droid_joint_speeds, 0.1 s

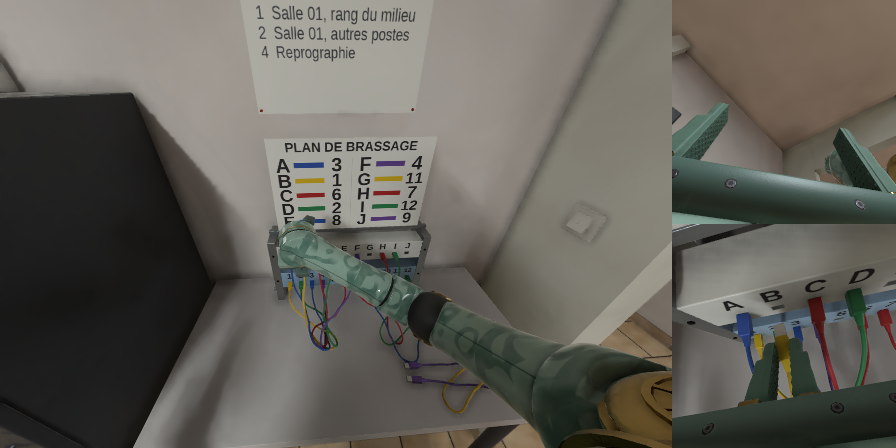R joints 52 17 -45 91 54 -118 99, 599 -160 1025, 55 -18 -82, -33 -94 -2, 13. L joints -19 14 25 133 -143 -79 -82, 220 349 1301, 0 -14 99, -90 -44 -6, 110. Torso joints 408. Base. Head -25 32. Camera 125 -37 1467, 77 -36 -53, -42 -91 0

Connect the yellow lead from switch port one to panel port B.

[0.02, -0.01, 0.00, -0.06, -0.02, 0.05, -0.05, 1.00, 0.00, 0.00, 0.01, -0.01, 0.01, -0.01, 0.01, 0.00, 0.000, 0.000, 0.000, 0.00, 0.00, 0.00]
